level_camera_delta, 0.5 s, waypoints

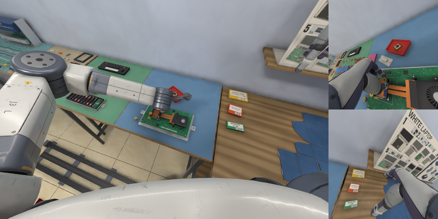R 416 198 325, 0 100 0, 73 0 68, 96, tips 15 -12 123, 21 106 124, 4 106 125, -13 107 122, -28 104 102. L -14 505 373, 0 100 0, 19 0 -98, 3, tips 15 -34 124, 16 -59 126, 6 -44 67, -10 -40 59, -21 -40 53. Base. Head -5 54. Camera 565, 0 81 59, 100 0 0

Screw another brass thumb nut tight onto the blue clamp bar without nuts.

R500500500 L500500498499622499497t503489497i502512496m500499496r500498497l500498498 B500500500
